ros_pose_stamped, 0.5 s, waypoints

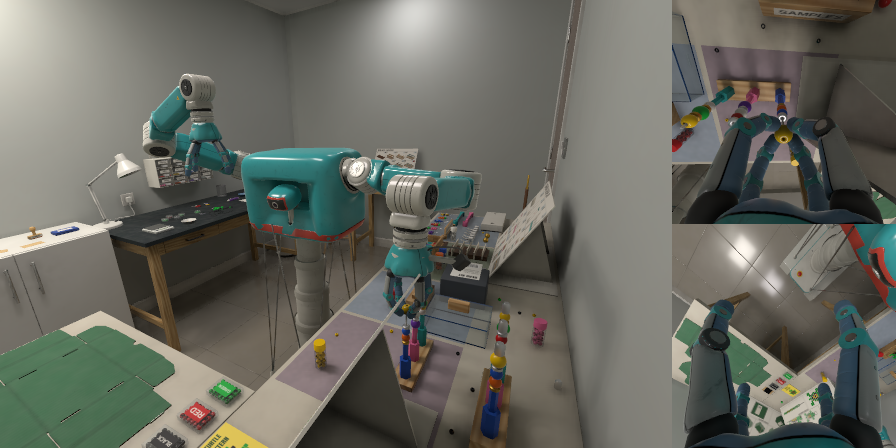R 350 -60 398, 0 0 -100, 0 100 0, 126, tips 0 -73 123, 72 0 123, 0 72 123, -72 0 123. L 434 561 166, 6 0 -100, 65 76 4, 15, tips 0 14 123, 14 0 123, 0 -14 123, -14 0 123. Base. Camera 935 734 496, -80 -52 -29, -53 85 -5
right_pose: {position: {x: 0.3497, y: -0.0603, z: 0.3975}, orientation: {x: 0.000, y: -1.000, z: 0.000, w: 0.001}}
right_gripper: {position: 0.1261}
right_thumb: {thumb_x: 0.0000, thumb_y: -0.0726, thumb_z: 0.1232}
right_index: {index_x: 0.0724, index_y: 0.0000, index_z: 0.1233}
right_middle: {middle_x: 0.0000, middle_y: 0.0724, middle_z: 0.1233}
right_ring: {ring_x: -0.0724, ring_y: 0.0000, ring_z: 0.1233}
left_pose: {position: {x: 0.4337, y: 0.5610, z: 0.1663}, orientation: {x: 0.349, y: 0.937, z: 0.012, w: 0.028}}
left_gripper: {position: 0.0146}
left_thumb: {thumb_x: 0.0000, thumb_y: 0.0137, thumb_z: 0.1228}
left_index: {index_x: 0.0144, index_y: 0.0000, index_z: 0.1227}
left_middle: {middle_x: 0.0000, middle_y: -0.0143, middle_z: 0.1228}
left_ring: {ring_x: -0.0137, ring_y: 0.0000, ring_z: 0.1230}
base: {forward: 0.0000, left: 0.0000, turn_left: 0.000}

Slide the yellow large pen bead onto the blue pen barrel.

right_pose: {position: {x: 0.3500, y: -0.0603, z: 0.3975}, orientation: {x: 0.000, y: -1.000, z: 0.000, w: 0.001}}
left_pose: {position: {x: 0.4335, y: 0.5614, z: 0.1423}, orientation: {x: 0.348, y: 0.937, z: 0.011, w: 0.035}}
left_gripper: {position: 0.0004}
left_thumb: {thumb_x: 0.0000, thumb_y: 0.0064, thumb_z: 0.1195}
left_index: {index_x: 0.0044, index_y: 0.0000, index_z: 0.1180}
left_middle: {middle_x: 0.0000, middle_y: -0.0037, middle_z: 0.1182}
left_ring: {ring_x: -0.0038, ring_y: 0.0000, ring_z: 0.1184}
